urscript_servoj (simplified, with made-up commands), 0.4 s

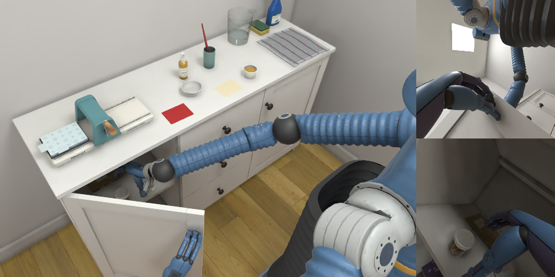R joints 67 -12 -90 55 9 -46 80, 800 419 531, 24 22 -94, 91 30 30, 116, tips 15 -26 139, 23 106 142, 6 107 142, -10 108 137. L joints -26 56 -2 106 2 76 25, 406 384 651, 57 -82 -5, 25 23 -94, 28, tips 14 -18 146, 23 -63 142, 6 -58 144, -10 -55 138. Torso joints 240. Camera 8 682 1689, 51 -44 -74, -62 -78 3
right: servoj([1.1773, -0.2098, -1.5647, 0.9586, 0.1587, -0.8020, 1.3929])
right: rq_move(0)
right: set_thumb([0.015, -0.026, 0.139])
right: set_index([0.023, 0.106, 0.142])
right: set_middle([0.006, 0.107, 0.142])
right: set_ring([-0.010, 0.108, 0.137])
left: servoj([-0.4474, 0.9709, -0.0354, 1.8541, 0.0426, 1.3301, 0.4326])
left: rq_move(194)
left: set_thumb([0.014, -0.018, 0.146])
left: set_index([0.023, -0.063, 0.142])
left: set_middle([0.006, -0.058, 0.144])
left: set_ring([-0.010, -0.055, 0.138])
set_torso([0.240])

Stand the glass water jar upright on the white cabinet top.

right: servoj([1.1270, -0.1371, -1.5189, 1.1051, -0.0029, -1.0707, 1.6024])
right: rq_move(1)
right: set_thumb([0.015, -0.027, 0.139])
right: set_ring([-0.010, 0.107, 0.137])
left: servoj([-0.4520, 0.9740, -0.0333, 1.8591, 0.0412, 1.3222, 0.4321])
left: rq_move(227)
left: set_thumb([0.018, -0.057, 0.142])
left: set_index([0.020, -0.042, 0.134])
left: set_middle([0.006, -0.044, 0.138])
set_torso([0.241])
